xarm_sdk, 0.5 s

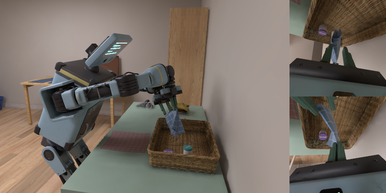R 598 -29 263, 29 -23 -93, 86 49 15, 3. L 551 46 214, 44 -57 -69, 86 49 15, 30. Base. Camera 633 -1162 622, -18 95 -25, 98 19 1
right.set_servo_cartesian([597.9, -28.6, 263.4, 171.0, 20.2, 116.7])
right.set_gripper_position(21)
left.set_servo_cartesian([551.4, 45.7, 214.2, 168.0, 44.9, 111.0])
left.set_gripper_position(232)
base.move(0.0, 0.0, 0.0)

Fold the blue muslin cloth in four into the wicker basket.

right.set_servo_cartesian([597.9, -28.2, 263.3, 171.0, 20.2, 116.8])
right.set_gripper_position(0)
left.set_servo_cartesian([551.3, 45.8, 214.3, 168.0, 44.9, 111.0])
left.set_gripper_position(348)
base.move(-0.1, -0.1, 0.0)
